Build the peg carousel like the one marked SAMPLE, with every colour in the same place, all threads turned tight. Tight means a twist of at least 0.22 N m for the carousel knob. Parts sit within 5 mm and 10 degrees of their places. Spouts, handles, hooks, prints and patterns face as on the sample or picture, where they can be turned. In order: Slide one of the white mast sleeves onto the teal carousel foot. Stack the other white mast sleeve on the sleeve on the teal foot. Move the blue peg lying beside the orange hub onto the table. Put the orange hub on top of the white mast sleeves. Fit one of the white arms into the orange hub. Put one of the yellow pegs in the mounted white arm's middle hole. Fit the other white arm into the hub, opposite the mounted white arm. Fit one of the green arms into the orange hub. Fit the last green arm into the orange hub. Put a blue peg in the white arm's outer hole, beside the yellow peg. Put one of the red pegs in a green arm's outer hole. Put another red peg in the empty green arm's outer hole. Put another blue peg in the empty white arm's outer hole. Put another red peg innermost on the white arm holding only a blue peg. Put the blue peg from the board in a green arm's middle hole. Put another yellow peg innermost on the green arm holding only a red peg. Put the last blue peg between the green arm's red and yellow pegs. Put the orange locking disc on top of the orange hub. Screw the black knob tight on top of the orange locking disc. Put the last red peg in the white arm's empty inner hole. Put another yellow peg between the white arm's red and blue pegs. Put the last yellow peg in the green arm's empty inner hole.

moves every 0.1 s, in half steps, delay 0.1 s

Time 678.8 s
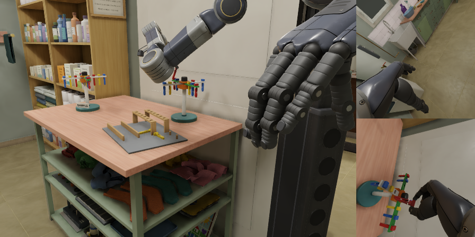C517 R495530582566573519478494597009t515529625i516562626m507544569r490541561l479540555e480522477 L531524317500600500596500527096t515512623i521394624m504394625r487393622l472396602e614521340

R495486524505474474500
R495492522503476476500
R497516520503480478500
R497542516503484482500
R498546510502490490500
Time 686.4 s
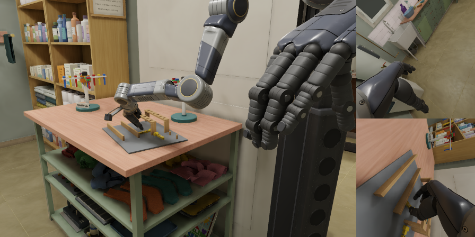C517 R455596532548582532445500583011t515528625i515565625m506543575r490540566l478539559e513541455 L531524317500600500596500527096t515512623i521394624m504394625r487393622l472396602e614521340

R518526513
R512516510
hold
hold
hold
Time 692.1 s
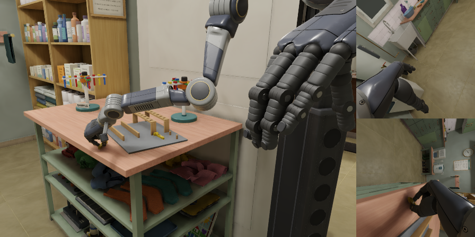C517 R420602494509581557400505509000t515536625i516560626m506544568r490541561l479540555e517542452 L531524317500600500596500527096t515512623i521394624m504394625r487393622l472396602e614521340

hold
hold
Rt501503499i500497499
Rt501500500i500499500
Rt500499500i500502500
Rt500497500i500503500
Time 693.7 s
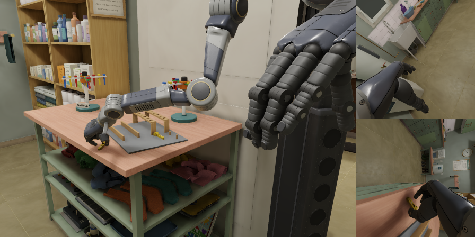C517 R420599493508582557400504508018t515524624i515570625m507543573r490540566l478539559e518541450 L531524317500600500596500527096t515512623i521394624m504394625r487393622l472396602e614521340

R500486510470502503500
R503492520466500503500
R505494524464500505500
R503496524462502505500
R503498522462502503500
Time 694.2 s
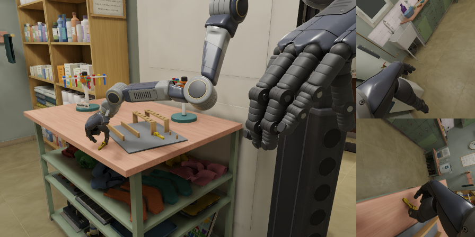C517 R420597495506595531400503508018t515524624i515570625m507543574r490540566l478539559e515541452 L531524317500600500596500527096t515512623i521394624m504394625r487393622l472396602e614521340

R503496520462502503500
R503496520462502505500
R503498520462502505500
R503498520462500505500
R503498520462500505500
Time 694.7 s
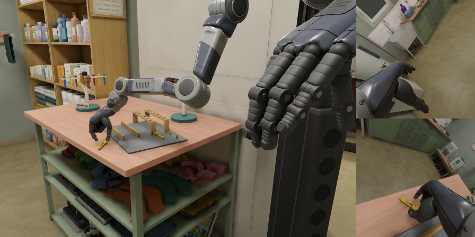C517 R421596499502600496400502509018t515524624i515570625m507543574r490540566l478539559e507540458 L531524317500600500596500527096t515512623i521394624m504394625r487393622l472396602e614521340

R503500520462502503500
R503500520462502503500e455482529
R503498520464502505500e455482533
R503500520464502505500
R505502520464500503500
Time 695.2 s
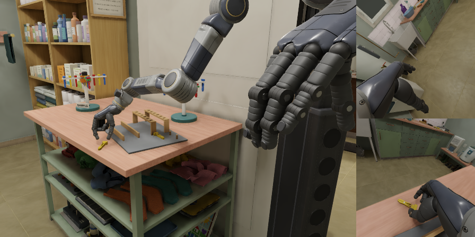C517 R421596503497592461400501509018t515524624i515570625m507543574r490540566l478539559e496536467 L531524317500600500596500527096t515512623i521394624m504394625r487393622l472396602e614521340

R503500520466500503500
R503500516472502503500
R502500512482502503500
R502498506490500500500
R502498502
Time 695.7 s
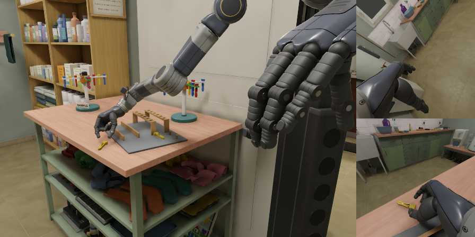C517 R421596506494579439401500510018t515524624i515570625m507543574r490540566l478539559e491533477 L531523317500600500596500527096t515512623i521394624m504394625r487393622l472396602e614521340

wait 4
R502498500
hold
hold
R502500500
hold
hold
R504510500500504502500
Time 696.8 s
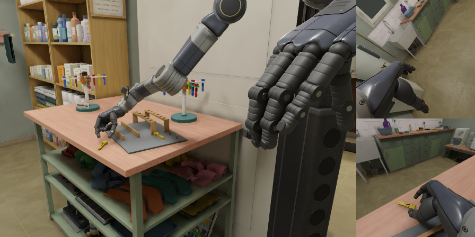C517 R421596506495579439400501510018t515524624i515570625m507543574r490540566l478539559e491533477 L531524317500600500596500527096t515512623i521394624m504394625r487393622l472396602e614521340

R506522500500506502500
R504528500500504502500
R502528500
R502518500
hold
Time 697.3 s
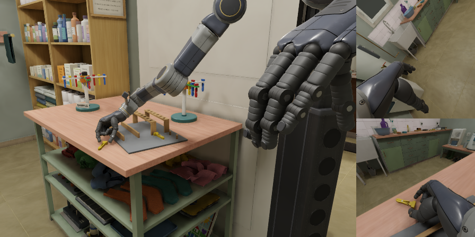C517 R422602505492579439401500513018t515524624i515570625m507543574r490540566l478539559e493534479 L531524317500600500596500527096t515512623i521394624m504394625r487393622l472396602e614521340

hold
Rt500501500
Rt500504500i500497500
Rt500507500i500492500
Rt500504499i500496499m500500499r500500499
Rt500501500i500498500m499500500r500501500
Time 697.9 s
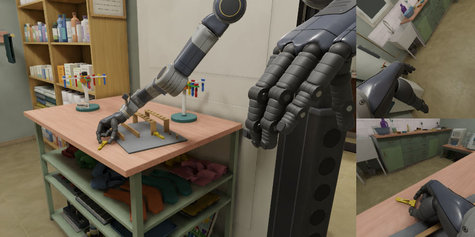C517 R422602505492579439401499513010t515529624i515564625m507543574r490540566l478539559e493534478 L531524317500600500596500527096t515512623i521394624m504394625r487393622l472396602e614521340

Rt500503500i500496500
Rt500502501i500497501m500500501
Rt500501500i500498500
Rt500503499i501497499m500500499r500500499
Rm500500497r500500497l501500498
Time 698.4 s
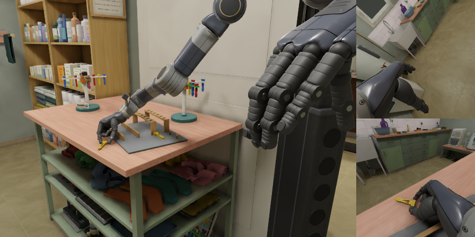C517 R422602505492579439401499513009t515529625i515563626m506543574r490541566l478539559e493534478 L531524317500600500596500527096t515512623i521394624m504394625r487393622l472396602e614521340

Rt500506499i500495499
Rt500505499i500495499m500500497r500500497l500500497
Rm500500497r500500497
Rl500501498
R502496500
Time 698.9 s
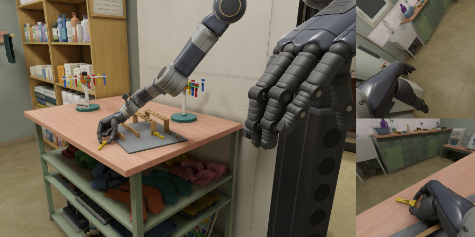C517 R422602505492579439401499513008t515530624i515563626m506543569r490541561l478540555e493534478 L531524317500600500596500527096t515512623i521394624m504394625r487393622l472396602e614521340

R502484502
R504470504500502500500
R519450517506506498500
R537438533514508494500e511506464
R552434546520512491500e515508467
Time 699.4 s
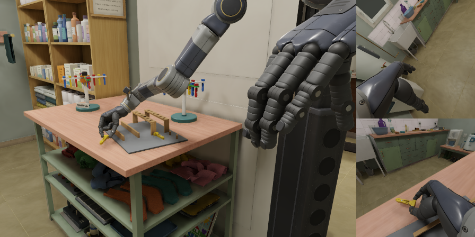C517 R424594508491581442401500516008t515530624i515563626m506543569r490541561l479540555e494535475 L531524317500600500596500527096t515512623i521394624m504394625r487393622l472396602e614521340

R560436556522514491500e521510475
R564438560524514491500e519512483
R564440560524514489500e516510489
R562440560524516489500e512508496
R562438560526516491500e508504500
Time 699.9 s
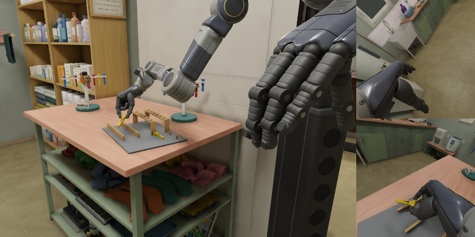C517 R442575526493594465405504532008t515530624i515563626m506543569r490541561l479540555e499538468 L531524317500600500596500527096t515512623i521394624m504394625r487393622l472396602e614521340

R564438560526516489500
R562440560526516489500
R562442560526516489500
R562442560524514489500
R564442560524514487500
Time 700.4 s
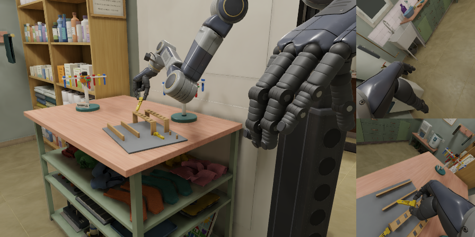C517 R460559543499599490412504547008t515530624i515563626m506543569r490541561l479540555e500539471 L531524317500600500596500527096t515512623i521394624m504394625r487393622l472396602e614521340

R564444562524516487500e483492525
R564448564524516487500e479488529
R564450564524516485500
R564452564523516481500
R566454566523516481500
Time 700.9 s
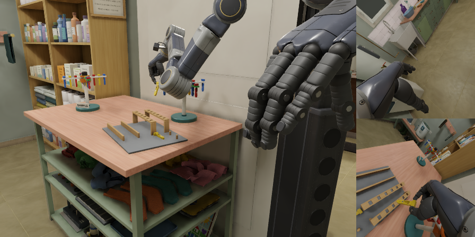C517 R478545561513598511421504561008t515530624i515563626m506543569r490541561l479540555e495536480 L531524317500600500596500527096t515512623i521394624m504394625r487393622l472396602e614521340

R566456568521516481500
R566458568521518479500
R566460568521518477500
R566462568521518477500e491486538
R568464570521518477500e495488536
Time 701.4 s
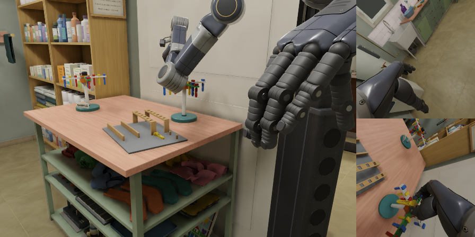C517 R497533580536590526433505574008t515530624i515563626m506543569r490541561l479540555e492533492 L531524317500600500596500527096t515512623i521394624m504394625r487393622l472396602e614521340

R566464570521518477500e501490538
R568464570521518477500e503492538
R568466568521516477500
R566478568521516477500
R562498564519516477500
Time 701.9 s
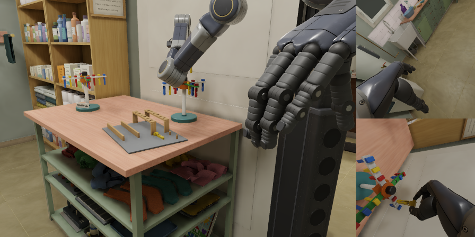C517 R517524599559573534447503585008t515530624i515563626m506543569r490541561l479540555e494530502 L531524317500600500596500527096t515512623i521394624m504394625r487393622l472396602e614521340

R548532548515512483500
R529560529510506492500
R514560512506504496500
R506542502
R500522498
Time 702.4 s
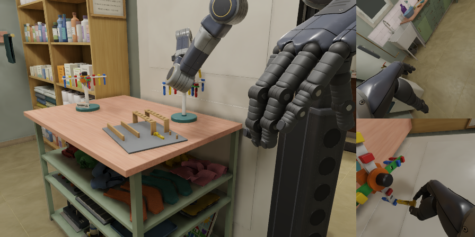C517 R524535606568565535454501589008t515530624i515563626m506543569r490541561l479540555e501537500 L531523317500600500596500527096t515512623i521394624m504394625r487393622l472396602e614521340

hold
hold
hold
R502498500498498506500
R502498500496498510500
R502498500494498514500
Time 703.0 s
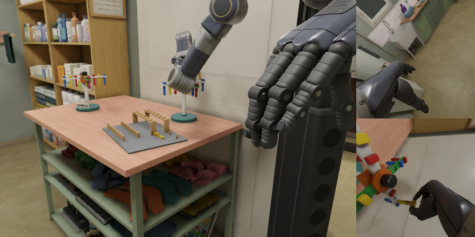C517 R524536606565567535453500588008t515530624i515563626m506543569r490541561l479540555e501536500 L531523317500600500596500527096t515512623i521394624m504394625r487393622l472396602e614521340

R502498500493496520500
R502498500493496518500
R502498500496498512500
R502498500498500506500
R502500500
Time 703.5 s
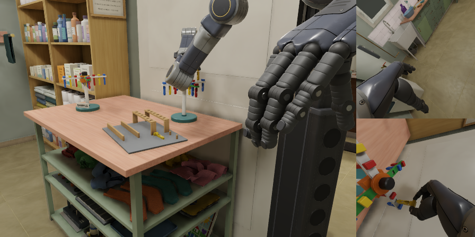C517 R523536606555577533451498587008t515530624i515563626m506543569r490541561l479540555e499534504 L531523317500600500596500527096t515512623i521394624m504394625r487393622l472396602e614521340

R502500500
hold
R502500500
R504504500500500502500
R504510500
R504512502
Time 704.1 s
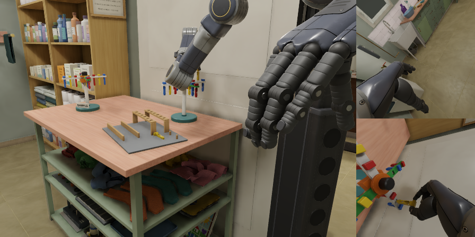C517 R524536606554578533451498587008t515530624i515563626m506543569r490541561l479540555e500535503 L531523317500600500596500527096t515512623i521394624m504394625r487393622l472396602e614521340

R502516500
R502526500
R502536500
R502546500
R502550500e511514480
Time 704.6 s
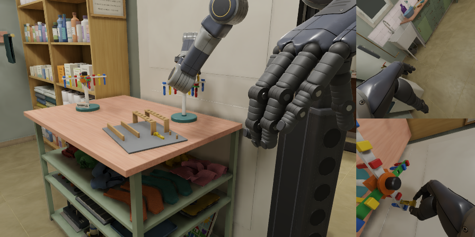C517 R524544606554577533451498587008t515530624i515563626m506543569r490541561l479540555e503538500 L531523317500600500596500527096t515512623i521394624m504394625r487393622l472396602e614521340

R502540500
R500526500
R502514500
hold
hold
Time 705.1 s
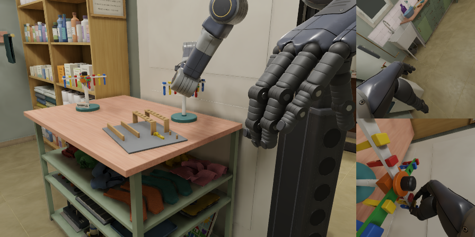C517 R524552606554578533451497587008t515530624i515563626m506543569r490541561l479540555e505540497 L531523317500600500596500527096t515512623i521394624m504394625r487393622l472396602e614521340

Rt501503499i500497499
Rt500501500i500499500
Rt500499500i500501500
Rt500498500i500502500
Rt500497500i500503500
Rt500496500i500504500
Rt500498500i500504500m500500502r500500502l500500501
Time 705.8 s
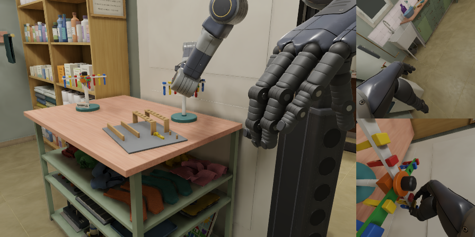C517 R524552606554578533451497587013t515527624i515566626m506543569r490541561l479540555e505540497 L531523317500600500596500527096t515512623i521394624m504394625r487393622l472396602e614521340

Rt500499500l500499503
R500498500m500499503r500499503
R496490496m500500502r500500502l500499503
R490482492m500500502r500500502
R483468483m500501502r500500502
